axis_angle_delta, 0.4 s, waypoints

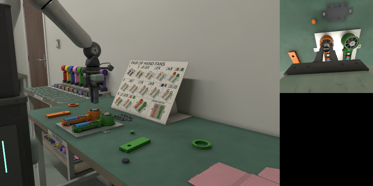R 44 -399 96, 0 0 -100, -100 0 0, 21. Base. Camera -834 82 304, 75 -64 -18, -65 -76 -1

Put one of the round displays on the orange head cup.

position: -0.1 0.1 -1.1; rotation: 0.22 0.96 0.19 0.1; gripper: 0.0
base: 0.0 0.0 0.0
